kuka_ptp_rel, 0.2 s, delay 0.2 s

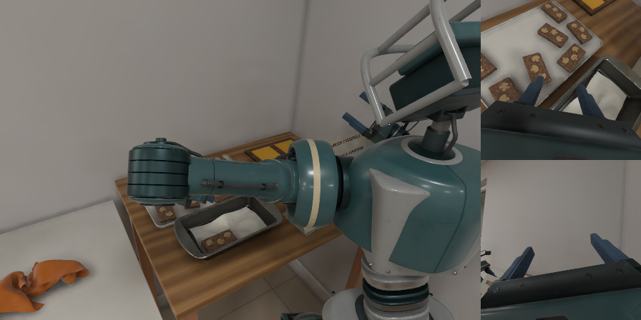R joints 13 -2 -15 130 -110 41 -57, 417 4 321, 45 77 45, 75 -60 28, 110. L joints 52 133 -90 127 -27 22 -78, 265 470 85, 65 -24 -72, -37 -93 -2, 66. Torso joints 382. Base. Camera -475 356 678, 85 0 -53, 1 -100 2

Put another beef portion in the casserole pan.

R: PTP_REL {A1 0.00, A2 -0.03, A3 -0.04, A4 0.04, A5 -0.09, A6 0.02, A7 0.04}
L: PTP_REL {A1 -4.16, A2 -2.08, A3 1.97, A4 0.68, A5 2.08, A6 -8.96, A7 4.65}
